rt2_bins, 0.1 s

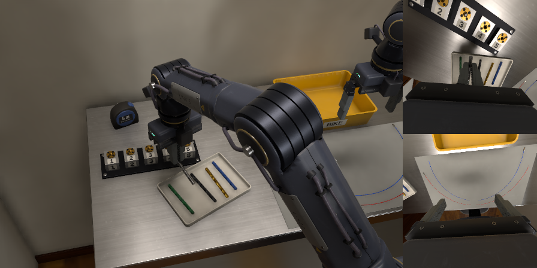R 445 18 1047, 0 0 -100, 0 -100 0, 110. L 488 445 936, -5 -1 -100, 39 -92 -1, 7. Camera -109 548 1661, 66 -18 -73, -23 -97 3

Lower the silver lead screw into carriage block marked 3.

0 128 128 128 128 128 128 0 134 131 133 135 113 128 255
